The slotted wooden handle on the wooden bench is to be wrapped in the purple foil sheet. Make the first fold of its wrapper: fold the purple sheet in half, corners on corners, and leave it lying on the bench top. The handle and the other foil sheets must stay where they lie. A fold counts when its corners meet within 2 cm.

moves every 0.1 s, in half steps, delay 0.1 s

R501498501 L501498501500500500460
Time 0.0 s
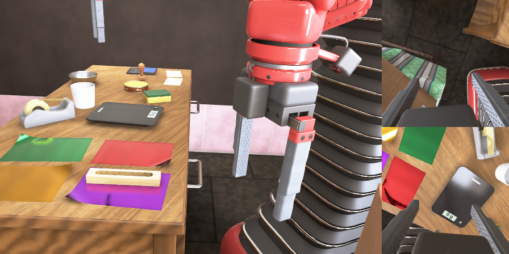C524 R440529455500600500462500592080e481459483 L523554326500600500462500592080e550492366

L484504509500504506500e500510500
L458514519498508513500e504522502
L428524534498514521500e514540501
R504496502 L406534545497518527500e519560491
L393538558499522531500e516572488
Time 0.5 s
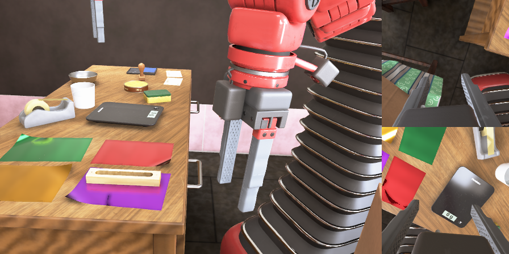C524 R440529455500600500462500592080e481459483 L514558329492600499467498594041e552495366

L389544569500522533500e510572502
L388540573500524535500
L393540576500524535500
L396538579498522537500
L401538585497522535500
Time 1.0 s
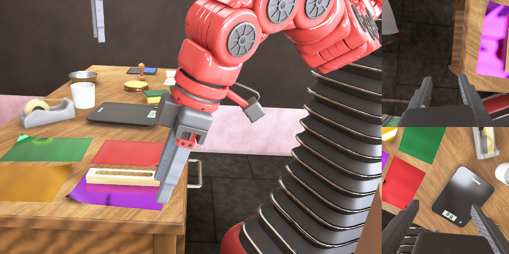C524 R440529455500600500462500592080e481459483 L489568345468595502486493599040e553510368

L405538589497522535500
L407536594497524535500
L420532584499520531500
L439528572499518525500
L458516549499512520500
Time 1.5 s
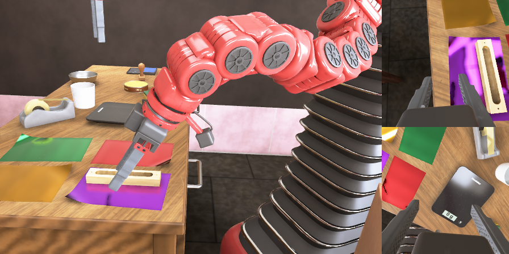C524 R440529455500600500462500592080e481459483 L467577366446583509506493600040e551526378

L480506526
hold
hold
hold
hold
hold
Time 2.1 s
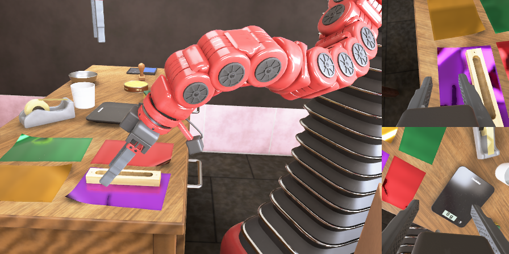C524 R440529455500600500462500592080e481459483 L465578369442581510509494599040e551528379

L503496500
hold
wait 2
L489518502
L474538505
L466552507500498500500
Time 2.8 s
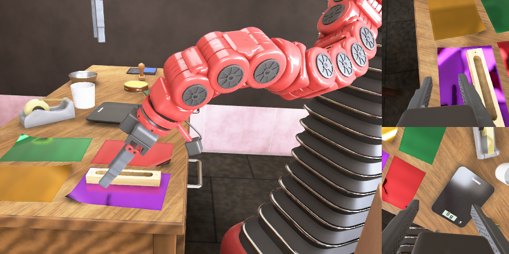C524 R440529455500600500462500592080e481459483 L464580369442581510509494599040e551529380

L467548508
L480542508
L491534502
L499522501
L500514503
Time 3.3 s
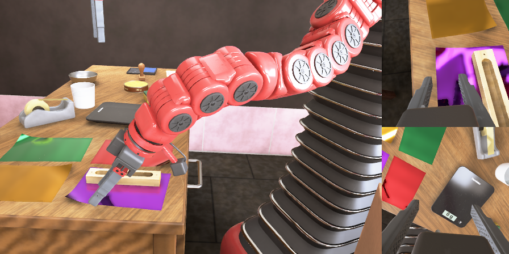C524 R440529455500600500462500592080e481459483 L458591370442581510508494599040e544531384

L501508501
hold
hold
L503500506
L502500511
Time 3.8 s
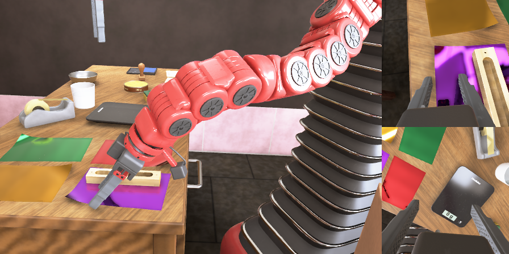C524 R440529455500600500462500592080e481459483 L458592370441581509508494600040e544532385

L502500517
L503500519
L505498506503502500500
L512496492506502500500
L528496486
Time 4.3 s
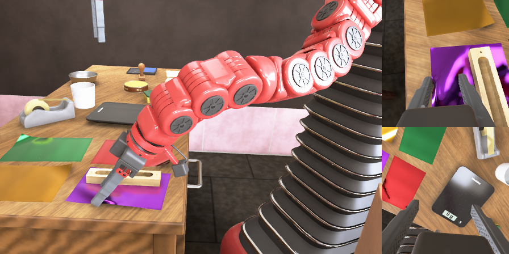C524 R440529455500600500462500592080e481459483 L459592372441580510508494599040e545533386

L540496488
L534498496501500499500
hold
R501498501
hold
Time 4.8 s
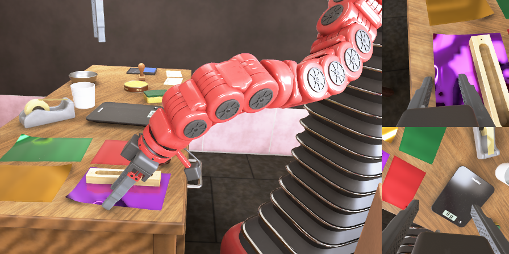C524 R440529455500600500462500592080e481459483 L464592370442581511508492599040e550534383

hold
L501498507
L501498513
L501490513508500500500
L501482510518500499500
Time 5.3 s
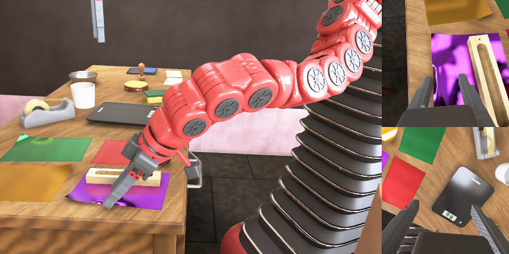C524 R440529455500600500462500592080e481459483 L464592371442581511508492599040e550535383

L501472507526500498500
R503498500 L501466510526500498500
L504462516517500498500
L505464520
L505466526
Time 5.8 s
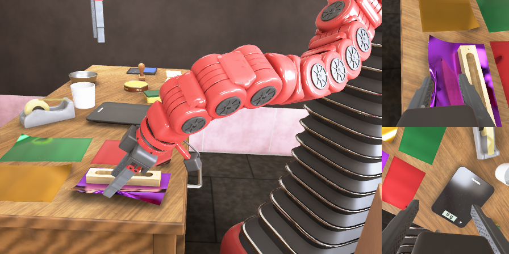C524 R440529455500600500462500592080e481459483 L464586374443579524508476597040e549532379

L504466529
L506472530
L502476528
L500486521
L501494510
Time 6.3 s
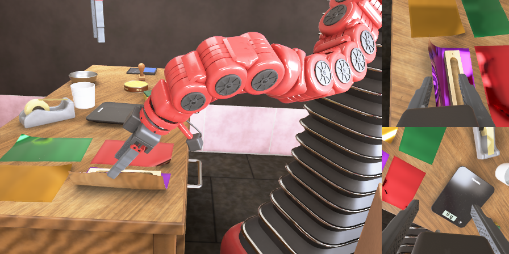C524 R440529455500600500462500592080e481459483 L465580380443579524507476597040e551531380

hold
hold
L503496500501500501460
hold
hold
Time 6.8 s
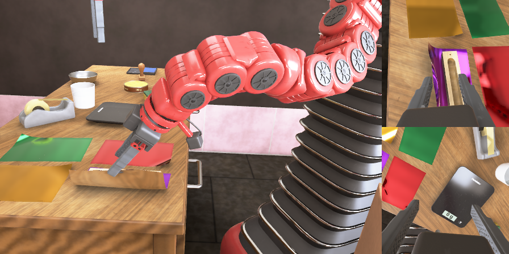C524 R440529455500600500462500592080e481459483 L465579381443578524508476597036e551531380

L501498501
hold
hold
hold
hold
